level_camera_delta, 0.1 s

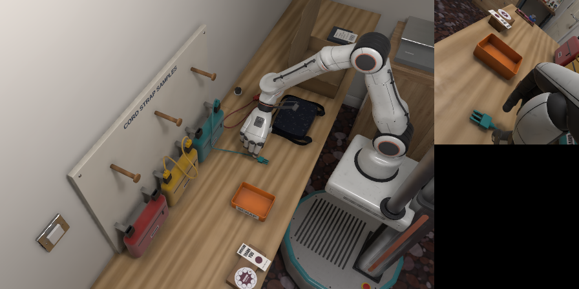R 172 1301 920, 0 100 0, -45 0 -89, 21, tips 21 37 176, 22 96 178, 9 62 105, -14 57 93, -31 56 85. Camera 1368, 0 81 59, 100 0 0

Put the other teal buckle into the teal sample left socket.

R500503500500500500499t500499500i500500500m499500500r500500500l500500500
